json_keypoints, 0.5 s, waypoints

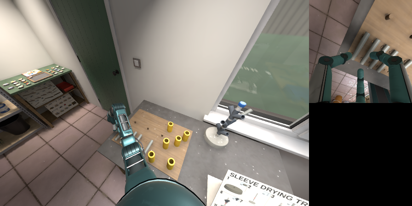R 523 348 129, 1 0 -100, -35 -94 0, 52, tips 0 -33 153, 31 18 152, -30 17 152. Base. Head 8 43. Camera 112 12 798, 72 10 -68, 14 -99 0
{"arm": {"points": [522.4, 348.3, 249.1, 536.1, 381.8, 129.1, 510.5, 314.2, 129.1], "thumb": [0.0, -33.5, 152.7], "index": [30.6, 17.7, 152.0], "middle": [-29.9, 17.3, 152.3]}, "base": [0.0, 0.0, 0.000], "head": [0.140, 0.752]}

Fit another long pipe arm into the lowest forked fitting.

{"arm": {"points": [522.4, 347.9, 181.3, 535.7, 381.4, 61.2, 510.0, 313.5, 61.3], "thumb": [0.0, -33.4, 152.0], "index": [31.1, 18.2, 152.3], "middle": [-29.7, 17.7, 152.2]}, "base": [-0.1, 0.0, 0.000], "head": [0.142, 0.753]}
